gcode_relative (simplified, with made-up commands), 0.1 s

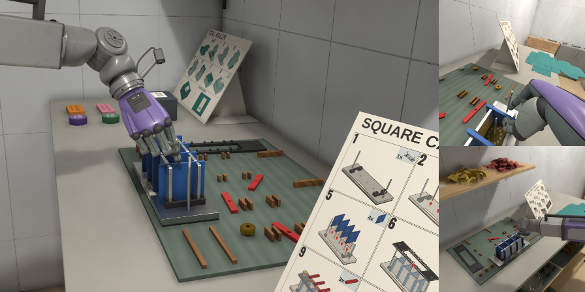R 688 54 925, 44 3 -90, -4 -100 -5, 3, tips 14 32 122, 16 64 122, 7 36 86, -8 31 77, -18 31 69. Base. Camera 373 -748 1229, 43 84 -32, 90 -44 4

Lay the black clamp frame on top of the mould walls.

G91 G1 X0.4 Y0.2 Z8.9 A0.0 B0.0 C0.0 S3.7
M100 (thumb) 0.9 -0.2 -0.1
M100 (little) -0.2 0.7 1.5
